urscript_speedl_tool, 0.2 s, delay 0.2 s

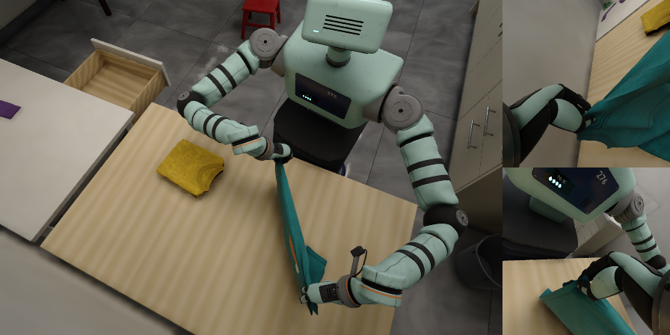R 72 782 412, 3 100 1, 98 -3 18, 0, tips 15 37 102, 18 49 105, 7 47 104. L 137 782 38, -6 100 0, 98 6 18, 0, tips 15 -36 102, 18 -49 105, 2 -46 104. Base. Camera 995, -2 89 45, 100 2 0

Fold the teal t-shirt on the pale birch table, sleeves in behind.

speedl(in_tool([-0.001, -0.066, 0.055, 0.03, 0.00, 0.00]), a=5) # right
rq_move(255) # right
set_thumb([0.000, 0.000, 0.000]) # right
set_index([0.000, 0.000, 0.000]) # right
set_middle([0.000, 0.000, 0.000]) # right
speedl(in_tool([0.004, -0.061, 0.059, -0.01, -0.02, 0.01]), a=5) # left
rq_move(255) # left
set_thumb([0.000, 0.000, 0.000]) # left
set_index([0.000, 0.000, 0.000]) # left
set_middle([0.000, 0.000, 0.000]) # left
set_base([0.000, 0.000, 0.00])
